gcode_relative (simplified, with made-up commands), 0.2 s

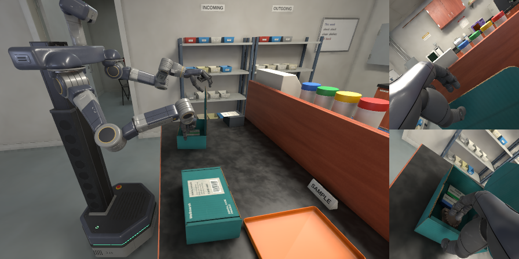R 538 -120 910, 0 13 -99, 5 99 13, 44, tips 15 17 124, 24 76 125, 6 76 125, -10 40 66, -21 39 60. L 646 15 1127, 56 -1 -83, -83 1 -56, 35, tips 15 -21 124, 24 -71 126, 6 -72 125, -10 -41 66, -21 -39 59. Base. Camera 594 -939 1337, -1 90 -44, 100 1 -2

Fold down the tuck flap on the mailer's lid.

T1 G91 G1 X0.0 Y0.3 Z-17.4 A0.0 B0.0 C0.0 S36.0
T1 M100 (thumb) 0.0 1.7 0.0
T1 M100 (index) 0.0 -2.9 0.0
T1 M100 (middle) 0.0 -3.1 0.0
T2 G91 G1 X0.0 Y0.2 Z-14.9 A0.0 B0.7 C0.0 S27.2
T2 M100 (thumb) 0.0 -1.5 0.0
T2 M100 (index) 0.0 3.4 0.0
T2 M100 (middle) 0.0 2.7 0.0
